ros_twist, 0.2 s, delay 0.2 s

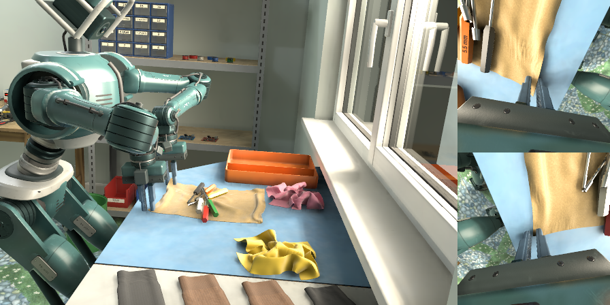R 268 -122 755, 12 0 -99, 99 0 12, 12. L 288 89 755, 13 0 -99, -99 0 -13, 12. Base. Camera 541 -1229 1242, -6 96 -28, 100 7 6

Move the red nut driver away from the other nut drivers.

right_twist: {linear: {x: -0.018, y: 0.000, z: 0.003}, angular: {x: 0.01, y: 0.15, z: 0.00}}
right_gripper: {position: 0.012}
left_twist: {linear: {x: -0.023, y: -0.001, z: 0.003}, angular: {x: -0.01, y: 0.13, z: 0.00}}
left_gripper: {position: 0.012}
cmd_vel: {linear: {x: 0.000, y: 0.000}, angular: {z: 0.00}}
